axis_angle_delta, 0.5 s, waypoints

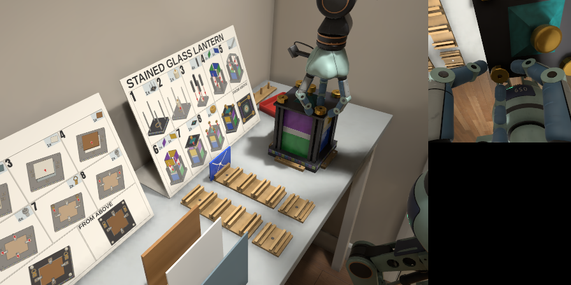R 290 8 960, 0 0 -100, -74 -67 0, 38, tips 0 -28 146, 24 13 147, -23 15 146. Base. Camera 158 774 1396, 39 -71 -58, -89 -46 -3

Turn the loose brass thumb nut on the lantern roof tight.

position: 0.0 0.0 1.1; gripper: 4.4; thumb: 0.0 -0.2 0.0; index: 0.3 0.2 0.0; middle: -0.3 0.0 0.0
base: 0.0 0.0 0.0
